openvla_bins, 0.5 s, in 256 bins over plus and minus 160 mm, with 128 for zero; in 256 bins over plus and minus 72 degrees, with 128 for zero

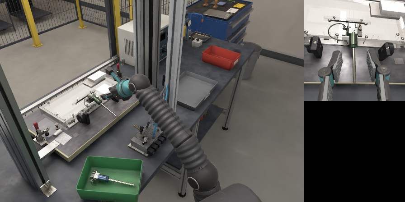R -192 -34 1069, -63 11 77, 55 -64 54, 40. Camera 1687, 1 -78 -62

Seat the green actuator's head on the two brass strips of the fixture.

done
